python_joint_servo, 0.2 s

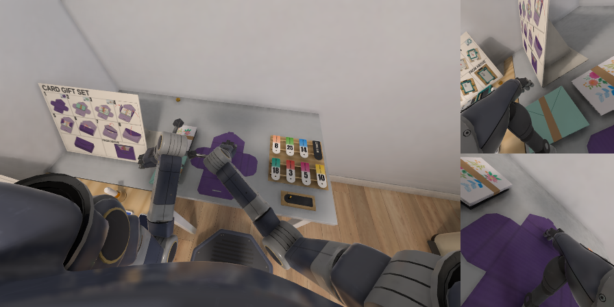R joints -47 26 -3 74 -28 -76 52, 461 109 1, 1 0 -100, 100 -1 1, 96, tips 15 -36 106, 21 130 107, 4 129 109, -13 131 104, -30 123 86. L joints 21 4 -20 116 -38 -108 75, 371 333 76, 11 1 -99, 0 -100 -1, 96, tips 15 26 115, 21 -119 116, 4 -119 117, -13 -120 113, -28 -116 93. Torso joints 556. Base. Head 10 57. Camera 101 13 643, 53 9 -84, 17 -98 0
right.servo_j([-0.828, 0.448, -0.047, 1.293, -0.492, -1.325, 0.907])
right.gripper.move(0.096)
right.move_thumb(0.015, -0.036, 0.106)
right.move_index(0.021, 0.130, 0.107)
right.move_middle(0.004, 0.129, 0.109)
right.move_ring(-0.013, 0.131, 0.104)
right.move_little(-0.030, 0.123, 0.086)
left.servo_j([0.360, 0.070, -0.345, 2.019, -0.664, -1.886, 1.314])
left.gripper.move(0.096)
left.move_thumb(0.015, 0.026, 0.115)
left.move_index(0.021, -0.119, 0.116)
left.move_middle(0.004, -0.119, 0.117)
left.move_ring(-0.013, -0.120, 0.113)
left.move_little(-0.028, -0.116, 0.093)
torso.move(0.556)
base.move(0.000, 0.000, 0.000)
head.move(0.175, 0.996)

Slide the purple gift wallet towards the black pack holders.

right.servo_j([-0.821, 0.445, -0.047, 1.355, -0.485, -1.364, 0.867])
right.move_thumb(0.015, -0.032, 0.109)
right.move_index(0.021, 0.126, 0.109)
right.move_middle(0.004, 0.128, 0.109)
right.move_ring(-0.013, 0.128, 0.107)
right.move_little(-0.030, 0.124, 0.086)
left.servo_j([0.360, 0.070, -0.345, 2.020, -0.664, -1.886, 1.313])
left.move_thumb(0.015, 0.025, 0.116)
left.move_middle(0.004, -0.120, 0.117)
left.move_little(-0.029, -0.117, 0.092)
